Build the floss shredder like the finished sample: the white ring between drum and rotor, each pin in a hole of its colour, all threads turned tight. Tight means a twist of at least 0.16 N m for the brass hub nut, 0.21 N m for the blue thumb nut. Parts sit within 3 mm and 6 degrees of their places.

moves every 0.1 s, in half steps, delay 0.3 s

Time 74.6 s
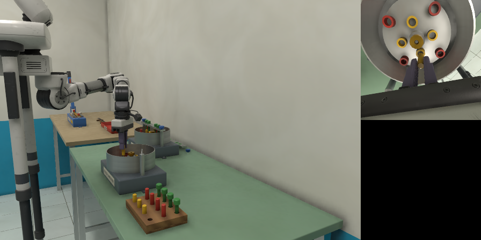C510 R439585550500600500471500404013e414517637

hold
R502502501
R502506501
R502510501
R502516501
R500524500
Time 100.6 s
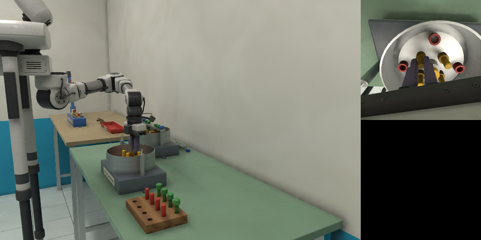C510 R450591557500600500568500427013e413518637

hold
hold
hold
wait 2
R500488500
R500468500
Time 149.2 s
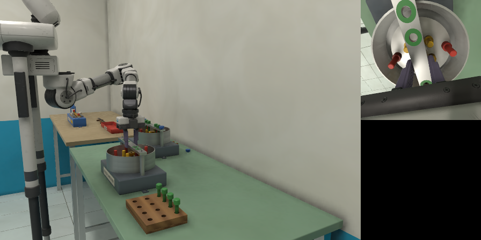C510 R447583548500600500588500547030e427506634

hold
hold
hold
R500486500
R500464500
R507450512500498500500
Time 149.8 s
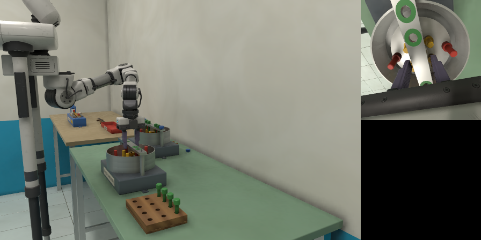C510 R447583548500600500588500547041e427506633

R519452530500496500500
R535466555500492500500
R549484579500488500500
R560500595500484500500
R562512599500484500500
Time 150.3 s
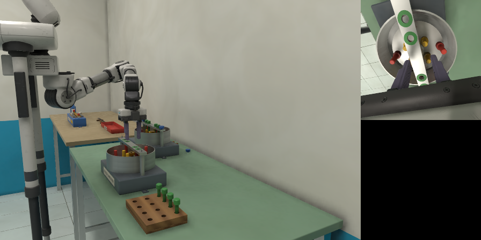C510 R450574552500600500587500548041e423502636

R562518599500484500503
R560520599501484498500
R560522599502484499500
R560524599502484499500
R561524597500484500500
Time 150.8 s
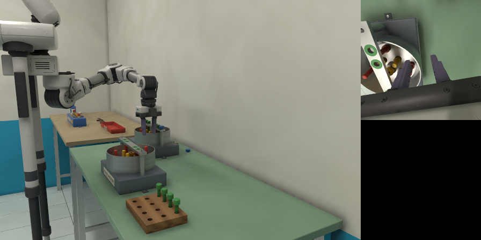C510 R465575577500600500580501560041e411505646

R561524597500486500500
R561526597501486498500
R561528597502484499500
R561530597502484499503
R560532595502486499500
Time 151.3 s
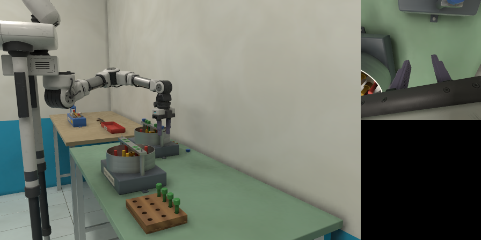C510 R481581602499600500571501570044e406511651

R560534595501486498500
R558538594501484498500
R558542592501484498500
R557548588502486499500
R553554580502488499500
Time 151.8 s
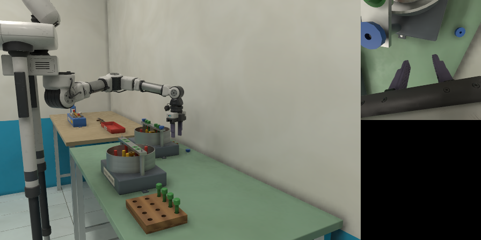C510 R496590627500600500560500580047e409518651

R547562571502490499500
R534562551501492498500
R521552528
R510534511
R504516501
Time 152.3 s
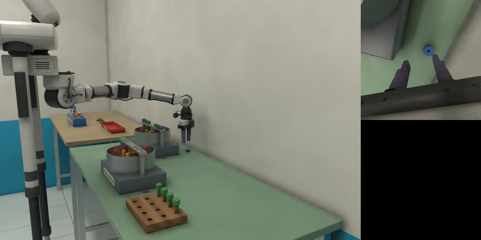C510 R509604648499600500551500586047e419529645

hold
hold
R500498500500498500500
hold
hold
R501510502500500500495
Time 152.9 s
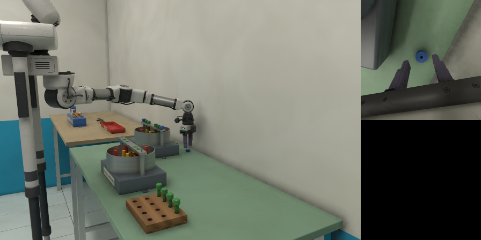C510 R510610651500600500550500587047e422534643

R501522504
R499536502
R500540500
R500530500
hold
